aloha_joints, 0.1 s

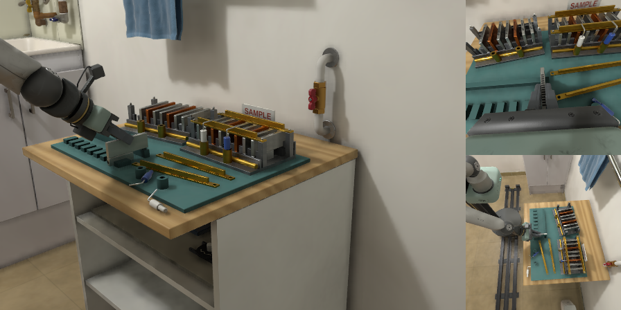R joints -82 -61 -128 110 -146 -7 -108, 466 -404 65, 77 3 -64, 4 -100 0, 8. Torso joints 456. Base. Camera -59 -1367 400, 62 71 -34, 75 -66 -2
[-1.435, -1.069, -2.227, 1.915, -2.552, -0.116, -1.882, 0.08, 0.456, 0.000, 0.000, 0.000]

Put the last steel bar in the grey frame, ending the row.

[-1.436, -1.026, -2.224, 1.924, -2.536, -0.135, -1.863, 0.00, 0.456, 0.000, 0.000, 0.000]
